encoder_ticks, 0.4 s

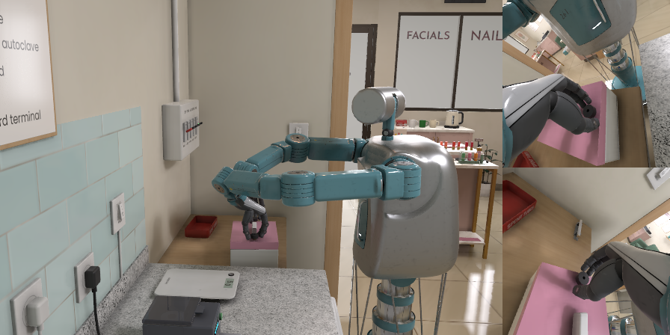R joints 101 -2 -108 57 95 -114 166, 511 -88 985, -1 0 -100, -33 -94 0, 34, tips 15 22 124, 21 72 125, 4 71 125. L joints 94 20 -94 61 127 -91 -99, 492 95 984, 0 0 -100, 76 65 0, 34, tips 15 -22 124, 21 -71 125, 4 -72 125. Torso joints 319. Base. Camera 369 1535 1508, 9 -98 -20, -100 -10 1
3200,2021,823,2700,3133,753,3935,34,15,22,124,21,72,125,4,71,125,3121,2270,983,2745,3489,1015,918,34,15,-22,124,21,-71,125,4,-72,125,319,0,0,2048

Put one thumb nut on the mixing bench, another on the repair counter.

3199,2020,822,2697,3132,754,3932,19,15,28,124,21,60,125,4,60,125,3121,2271,982,2746,3489,1016,919,17,15,-32,125,21,-61,126,4,-61,125,319,0,0,2048
